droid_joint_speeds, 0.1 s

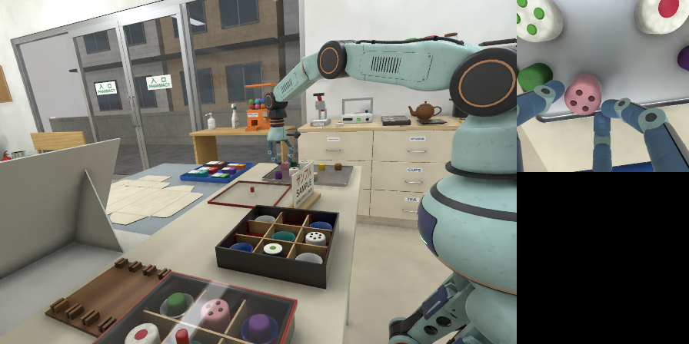R joints 35 65 44 4 66 -85, 549 -397 45, 0 1 -100, 66 75 0, 29, tips 0 -52 146, 7 3 146, -7 3 146. Torso joints 290. Base. Camera 196 653 320, 38 -88 -27, -92 -38 -7

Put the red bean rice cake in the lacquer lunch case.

[0.00, -0.01, 0.05, 0.00, -0.04, 0.00, 0.82, 0.000, 0.000, 0.000, 0.000, 0.000, 0.000, 0.000, 0.000, 0.000, 0.000, 0.000, 0.000, 0.00]
